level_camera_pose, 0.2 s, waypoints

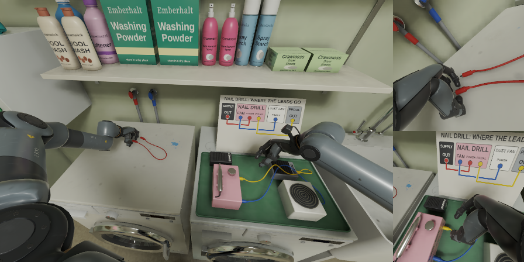R 251 465 357, -55 81 -19, 19 35 92, 16, tips 17 24 124, 26 69 125, 6 44 75, -13 41 67. L -376 628 620, 1 100 4, -16 4 -99, 11, tips 17 -27 107, 26 -65 109, 6 -44 75, -13 -40 67. Base. Camera 627, 0 66 75, 100 0 0
R563616339445581481519535592016t500500500i500500500m500500500r500500500 L406657405501600504484504401011t500500500i500500500m500500500r500500500 B500500500

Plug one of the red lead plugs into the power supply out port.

R563616340445581480519535592016r500500499 L406657405501600504484504401006t500497501i499505500
